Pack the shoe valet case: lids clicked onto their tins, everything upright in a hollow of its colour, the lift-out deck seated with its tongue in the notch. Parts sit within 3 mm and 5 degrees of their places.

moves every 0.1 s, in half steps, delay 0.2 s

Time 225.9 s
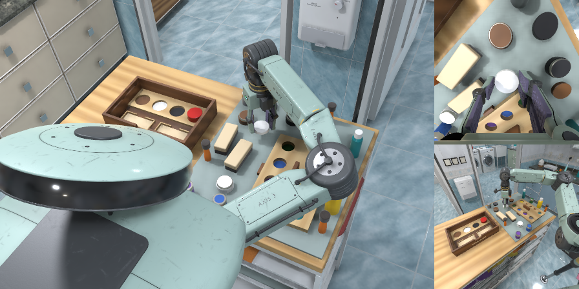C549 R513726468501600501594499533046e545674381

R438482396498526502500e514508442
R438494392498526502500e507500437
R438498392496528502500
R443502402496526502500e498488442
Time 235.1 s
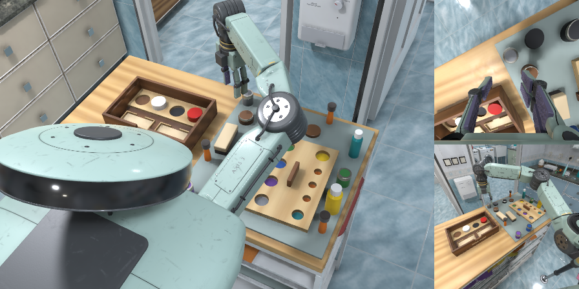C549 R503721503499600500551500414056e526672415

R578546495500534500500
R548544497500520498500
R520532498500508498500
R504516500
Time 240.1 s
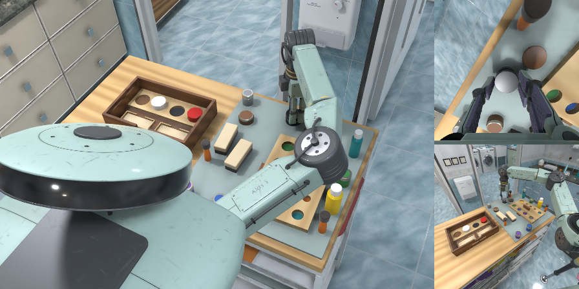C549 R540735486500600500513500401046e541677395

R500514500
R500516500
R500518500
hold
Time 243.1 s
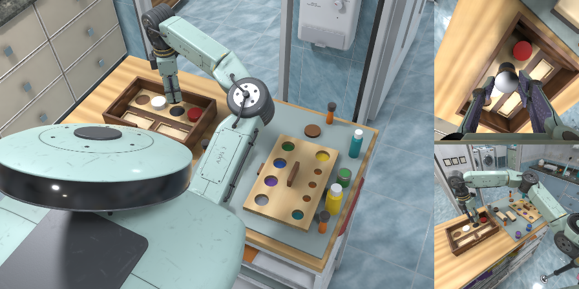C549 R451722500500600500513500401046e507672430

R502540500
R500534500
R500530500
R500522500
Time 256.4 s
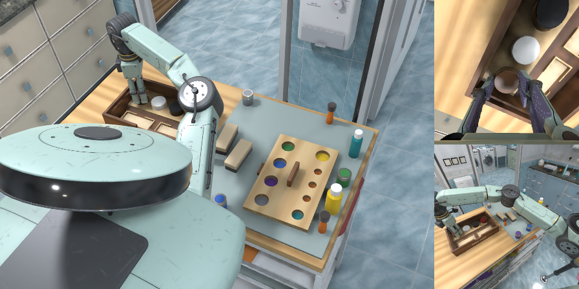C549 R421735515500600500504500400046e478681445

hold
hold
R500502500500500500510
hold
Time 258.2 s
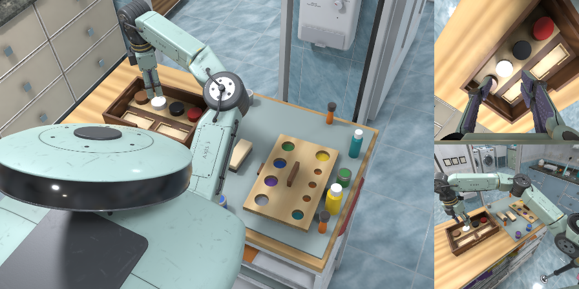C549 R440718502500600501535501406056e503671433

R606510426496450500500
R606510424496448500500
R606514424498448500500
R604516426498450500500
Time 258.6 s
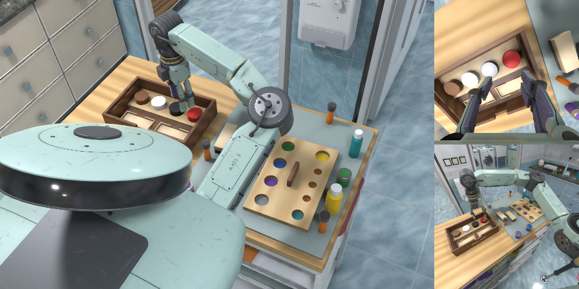C549 R463719486500600501566501425056e525674417

R595520433498456498500
R582526443498462498500
R554526462498474500500e535534456
R532524478498484500500
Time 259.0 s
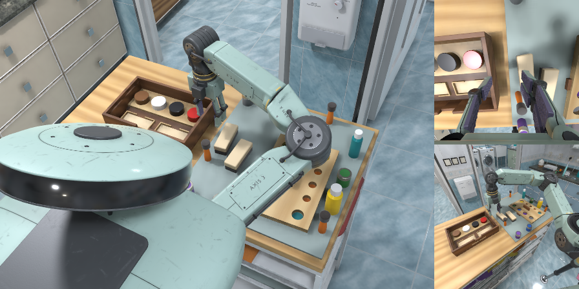C549 R483723471500600501588501452056e540680399

R513516492
hold
hold
hold
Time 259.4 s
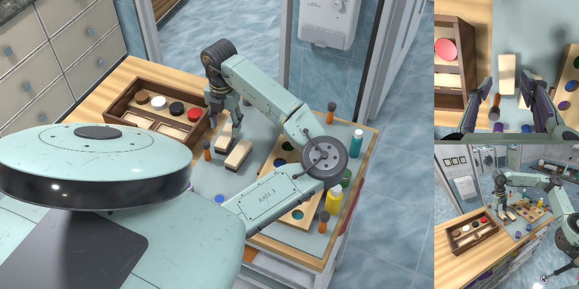C549 R489727467500600501592500461056e543684396

R500500500498500500491
hold
hold
hold
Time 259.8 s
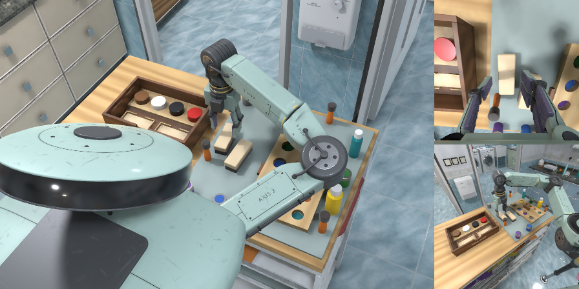C549 R489727467500600500592500461052e543684396

hold
hold
R500516500
R498532498
R498536498
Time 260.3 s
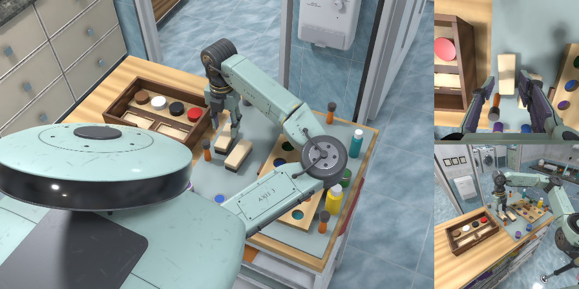C549 R489728467500600500592500461047e543684396

R500530500
R502522500
R500514500
R500506500
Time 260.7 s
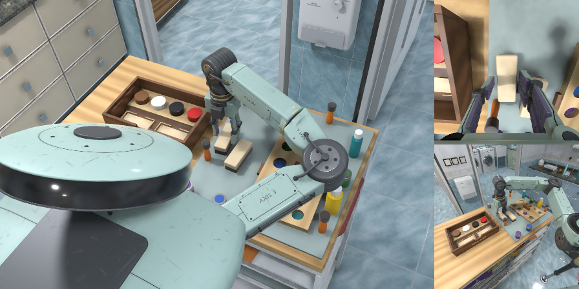C549 R489734467500600500592500461047e544687396

R500502500
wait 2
R500500500500500500460
R500500500500500500460
R500500500500500500460
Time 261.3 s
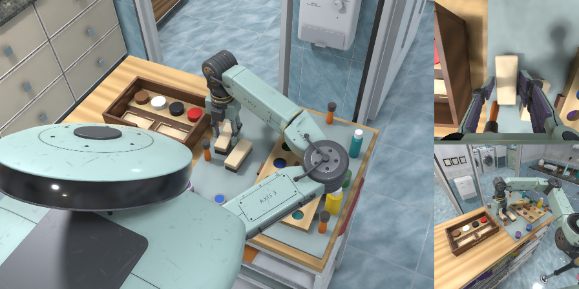C549 R489735467500600500592500461047e544688396

R500500500500500500460
hold
hold
hold
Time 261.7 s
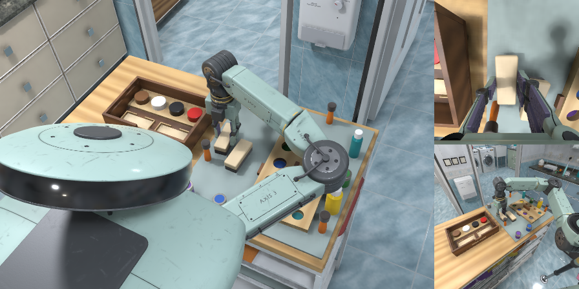C549 R489735467500600500592500461038e544688396

hold
R500482500
R500460500
R498426500
R494404501500496500500
R473404509500484500500
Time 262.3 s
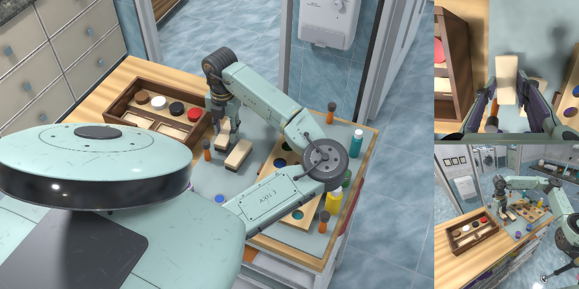C549 R489730467500600500592500461038e543684396

R446426520500468498500
R415456532500448498500e450488576
R392480540500434500500
R382498543500428500500
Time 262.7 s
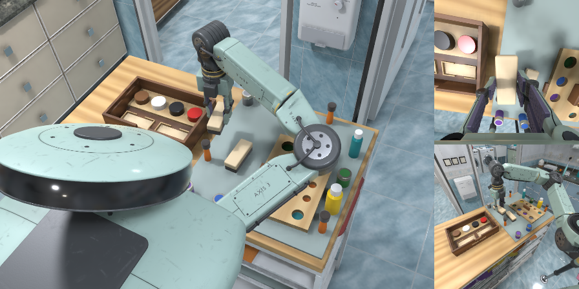C549 R481711469500600500597500477038e535676405

R380508544500428500500
R380514544502426502500
R380518544502426502500
R380522544502426502500e409498565
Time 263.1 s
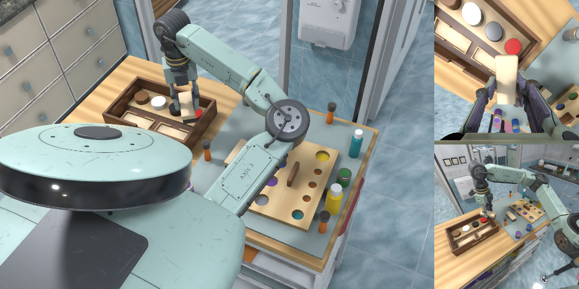C549 R457711478501600499596500529038e519678425

R384522543500430500500e407492553
R394522540502436502500
R407524535502444502500
R434524523502458502500
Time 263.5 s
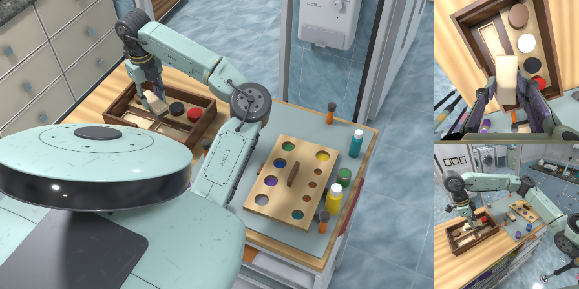C549 R432715488501600499568500573038e499678437

R463520514502476500500
R487512508
R496504502
R500502500500500502500
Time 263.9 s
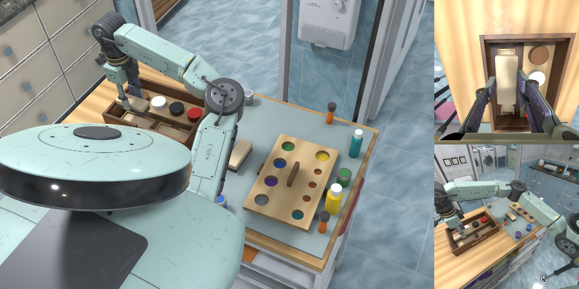C549 R419720492501600500546500589038e490680442

R500500500
hold
R502502500
R502518500
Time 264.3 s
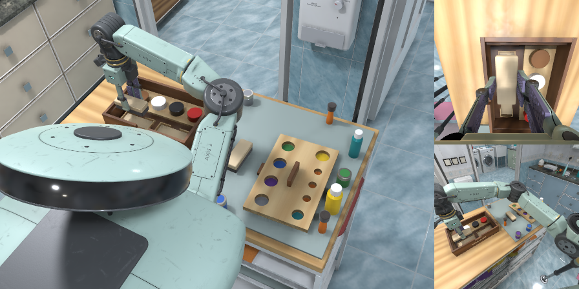C549 R419720492500600500546500589038e491681442

R502536500
R502544500
R502542500
R500534498
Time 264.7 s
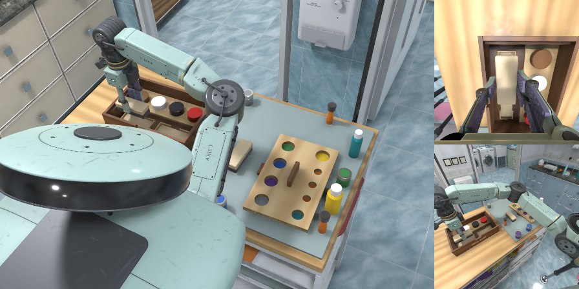C549 R419725492500600500546500589038e492683442

R500528500
R500522500
R500518500
R500512500
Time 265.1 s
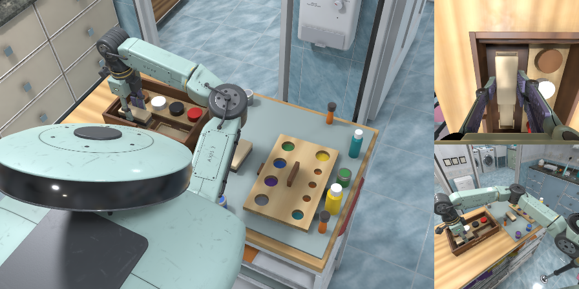C549 R420732492500600500546500589038e494687442

R500508500
hold
hold
R500502500500500500513
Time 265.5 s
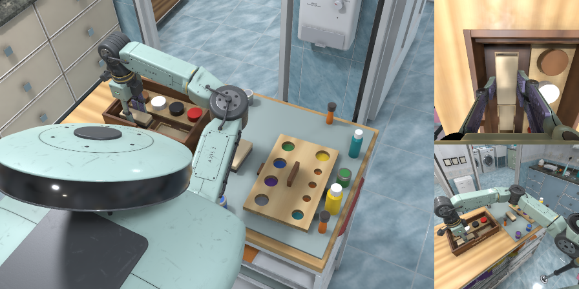C549 R419734492500600500546500589038e494687443

hold
hold
hold
hold
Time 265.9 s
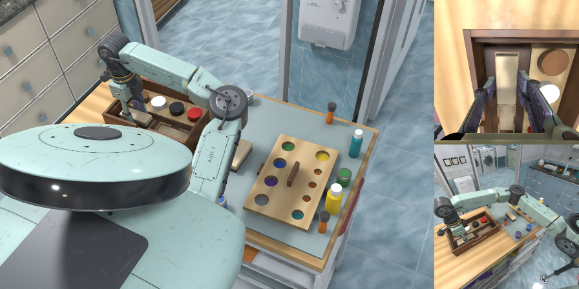C549 R419735492500600500546500589048e494687443

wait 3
R500484500
R504464500500498500500
R517442492500492500500
R534430480500482500500
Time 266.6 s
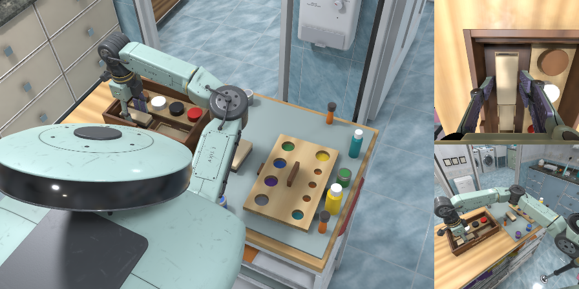C549 R420732492500600500546500589051e493686442

R563434467500466500500
R587450454500452500500e577474455
R603466446500444500500e594476439
R608476442498440500500
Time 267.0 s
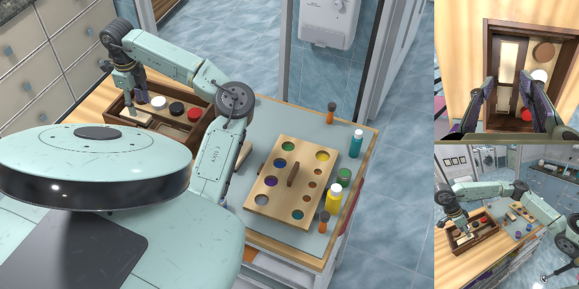C549 R429719487500600501529499596051e504680436

R606484444498440498500e587500434
R608490444498440498500e586492422
R608492442498440498500e579490415
R610492441498440498500e574492407
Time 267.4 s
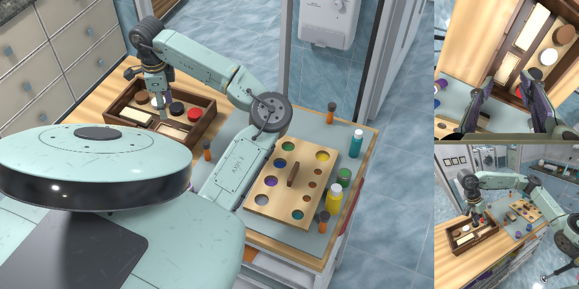C549 R452714475500600501485499599051e524678420

R608498442498440498500e570502404
R608504442498440498500e562506403
R606516444498440498500e556504393
R601528446498444500500e546500390
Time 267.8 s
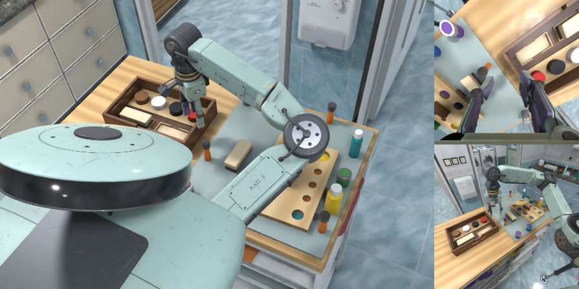C549 R475713462500600501444499583051e540678399

R585544454498454500500e535506403
R563554467498466498500e527524435
R534550484498480498500e517530470
R513536494
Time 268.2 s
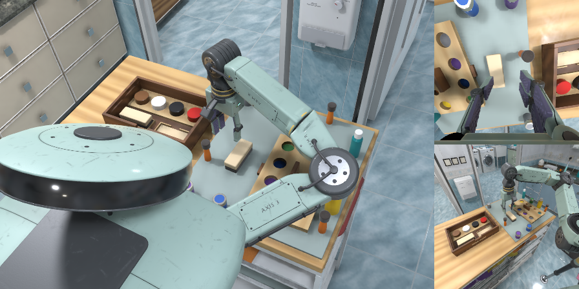C549 R495720452500600501418499557051e548681379

R504518498500498500500
hold
R500500500
hold
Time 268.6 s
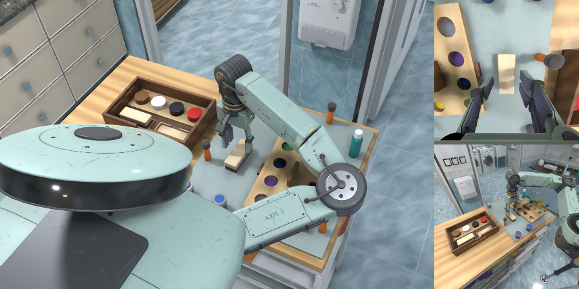C549 R498727450500600500414500551051e549684378

R498502500
R500516500
R500530500
R500536500
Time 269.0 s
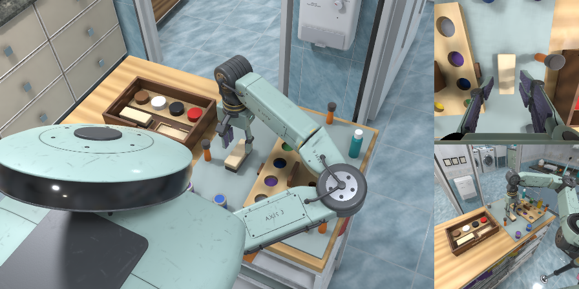C549 R498728450500600500414500551051e549685378

R500532500
R500522500
R500514500
hold
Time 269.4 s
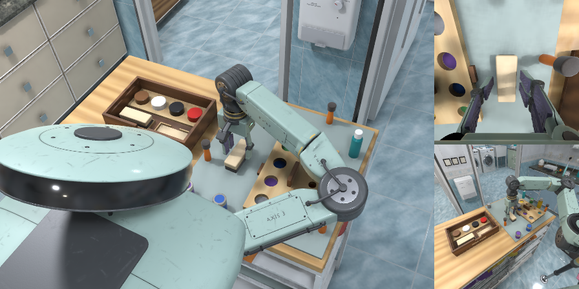C549 R498734450500600500414500552051e550688378

R500502500
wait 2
R500500500500500500460
R500500500500500500460
R500500500500500500460
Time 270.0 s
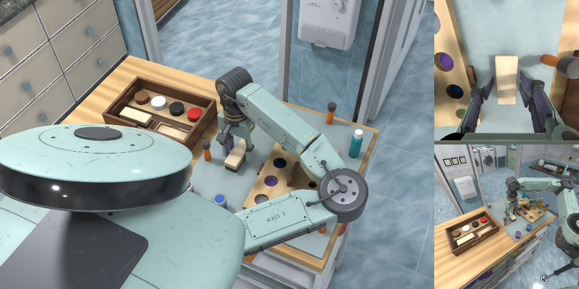C549 R498735450500600500414500551051e550688378

R500500500500500500460
R500500500500500500461
hold
hold
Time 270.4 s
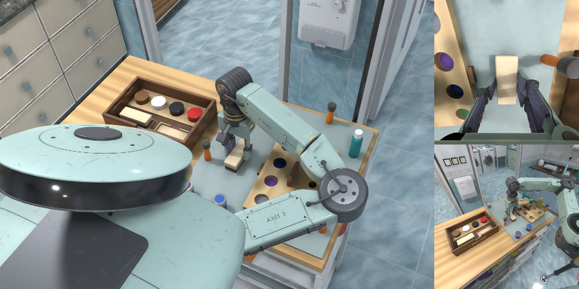C549 R498735450500600500414500551038e550688378

hold
R500484500
R500462500
R496428502500502500500
R491406505500508500500
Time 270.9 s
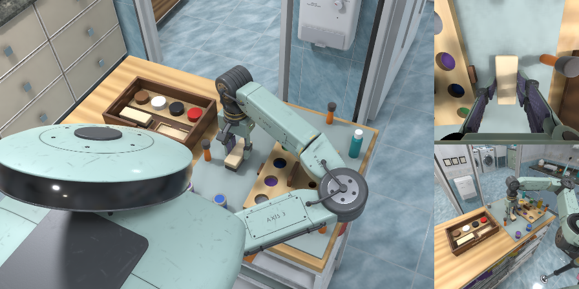C549 R498731450500600500414500551038e550686378

R474404515500524500500
R453420525498540500500
R434450536498556498500
R424474543500566500500e456450559
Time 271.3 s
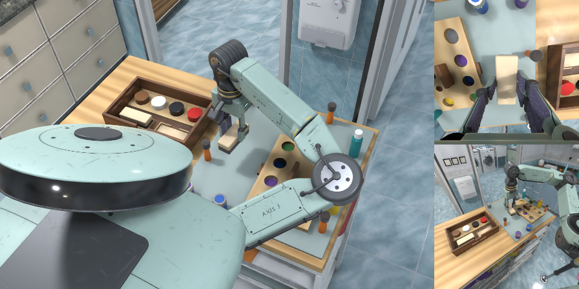C549 R492713453500600500424500565038e544674383

R420494543502570500500e461478569
R418506543502570502500e465502578
R417516546502570500500e458502577
R417520546502572500500e454506578
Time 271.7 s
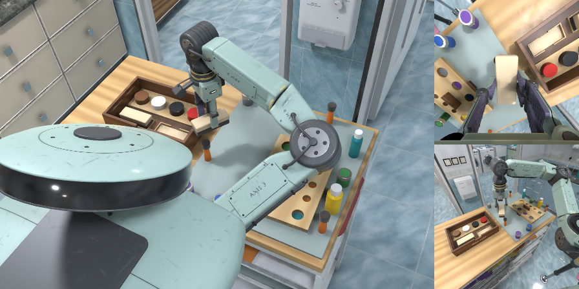C549 R476710462501600500464501593038e535668398

R417522546502572500500e452504572
R420522543502572502500e452516572
R428524540502564502500e454512559
R438526535500554502500e457502545
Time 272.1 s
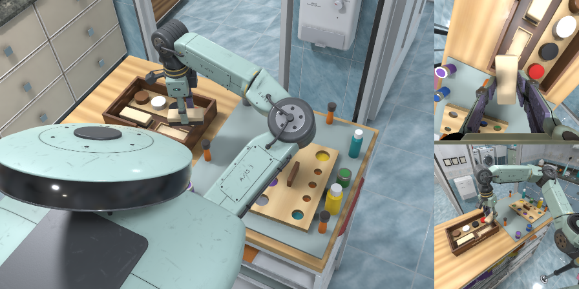C549 R458714472501600500517500599038e525669414

R457524525500540500500e469504532
R475518513502524500500e486514522
R491510505
hold
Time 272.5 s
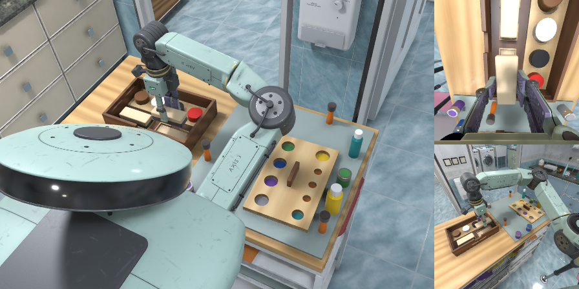C549 R448719477501600500545500589038e518671422

hold
hold
R500518500
R500538500
R502546500
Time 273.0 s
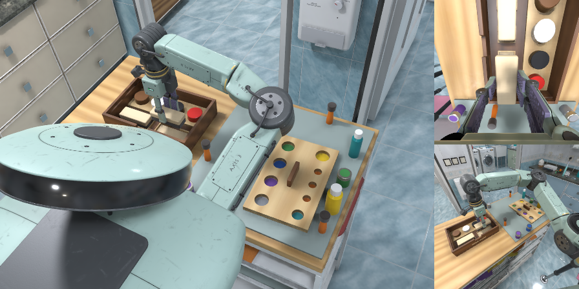C549 R448721478500600500546500589038e518672422

R502540500
R500534500
R500528498
R500522500
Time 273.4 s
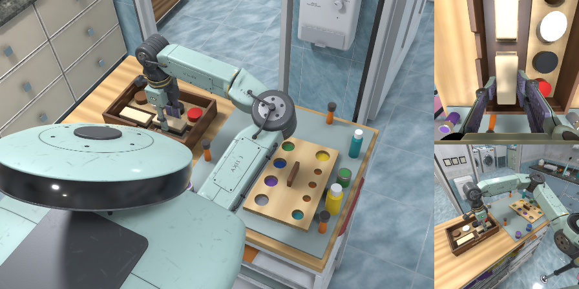C549 R448730478501600500546500589038e520676423

R500516500
R500512500500502500500
R500508500
R500504500
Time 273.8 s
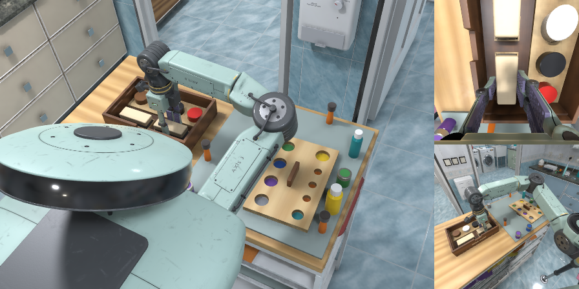C549 R448734477500600500546500589038e520677424

hold
hold
R500502500500500500510
hold
hold
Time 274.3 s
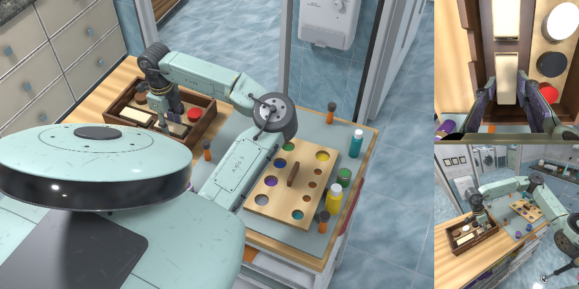C549 R448734478500600500546500589039e520677424

hold
hold
hold
R500484500
R504462498
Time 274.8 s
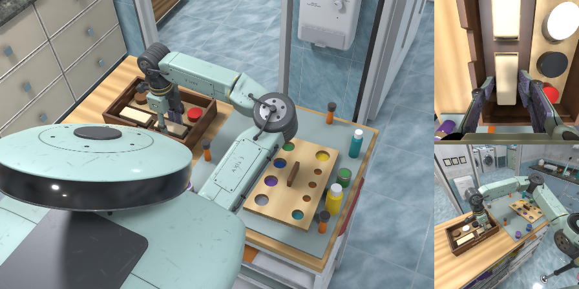C549 R448735478500600500546500589048e520677424

R519436490500508500500
R538422480500520500500
R566430462500536500500
R591448448498548500500e562498429
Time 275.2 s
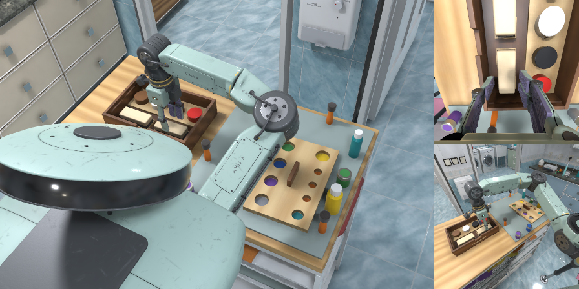C549 R452723475500600500552499585048e522672419

R604470440498554500500e571516420
R610486441498556500500
R610498439498556500500
R612504437498558500500
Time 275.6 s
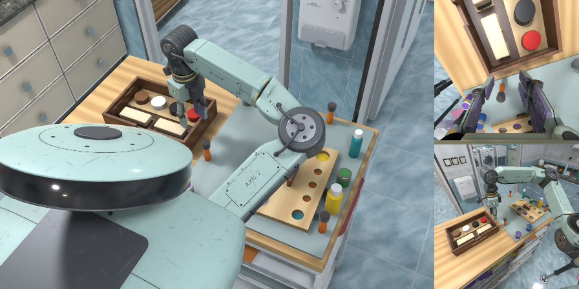C549 R473715464500600501580500560048e536671401

R614510437498558500500
R612512437498558498500
R610514437498558498500
R611516435498558500500
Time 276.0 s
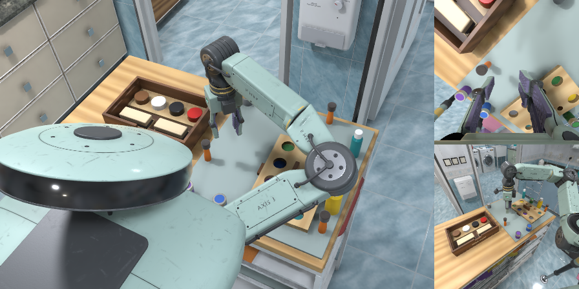C549 R496716450500600500598500522048e545672376

R610518437500556500500
R608518440500556498500
R599518447498550498500
R585520452498544500500
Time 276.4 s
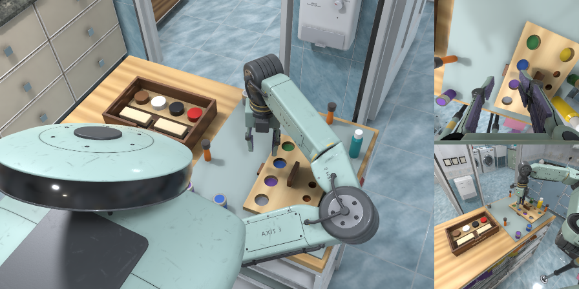C549 R519719437500600501598500480048e548674352

R559520467500530500500
R536516480500518498500
R515510492
hold
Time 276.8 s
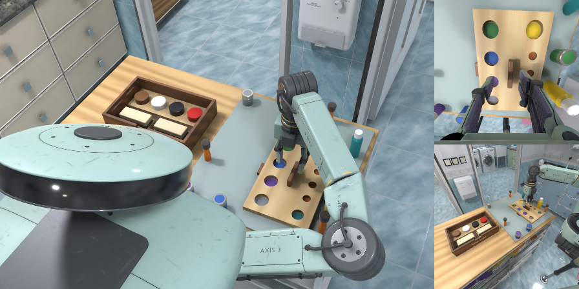C549 R533723429499600500590501457048e547677341

hold
hold
R500520500500500500478
R500538500
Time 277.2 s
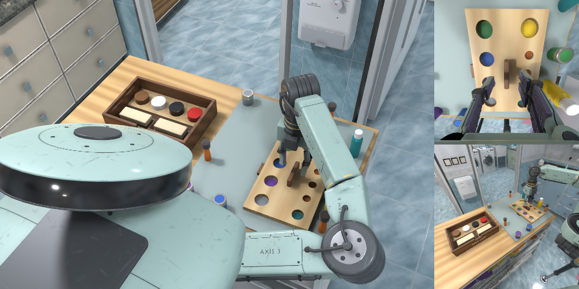C549 R533724429500600500590500456048e547677341

R500544500
R500536500
R500528500
R500518502
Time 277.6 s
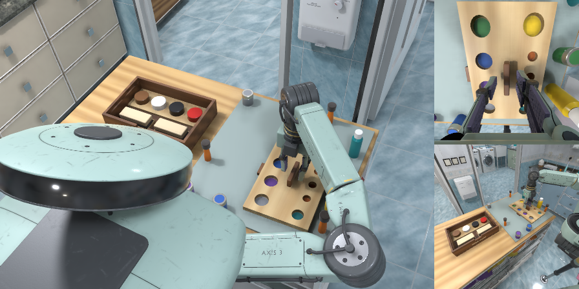C549 R533732429500600500590500456030e548680340

hold
R500502500
hold
hold
